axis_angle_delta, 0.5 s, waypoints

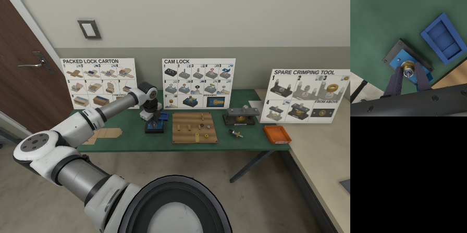R 684 114 50, -1 0 -100, 82 -57 -1, 26. Base. Head 0 50. Camera 247 0 631, 64 0 -77, 0 -100 0

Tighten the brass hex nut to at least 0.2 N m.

position: 0.0 0.0 0.0; rotation: -0.01 0.00 -1.00 63.2; gripper: 0.0
